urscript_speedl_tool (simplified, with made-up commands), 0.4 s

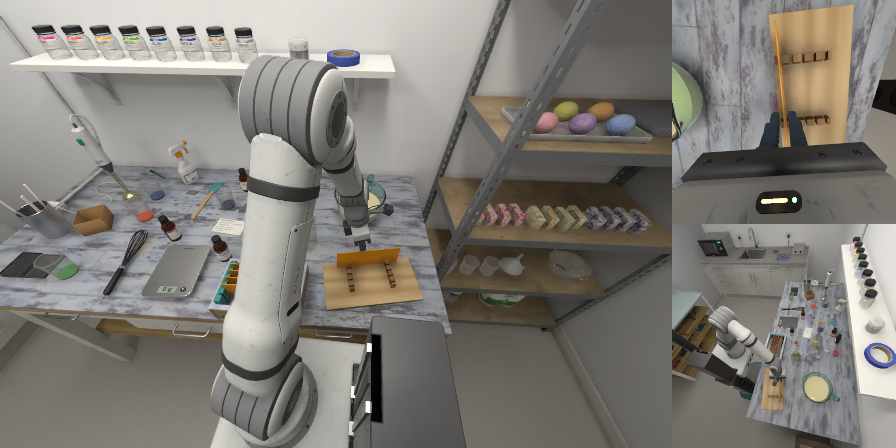R 83 626 493, 17 98 2, 11 1 -99, 13. Base. Head -84 47. Camera 757, 0 73 68, 100 0 0

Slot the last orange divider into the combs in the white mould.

speedl(in_tool([-0.001, -0.002, 0.083, 0.00, 0.00, 0.00]), a=5)
rq_move(225)
set_base([0.000, 0.000, 0.000])
set_head([0.00, 0.00])
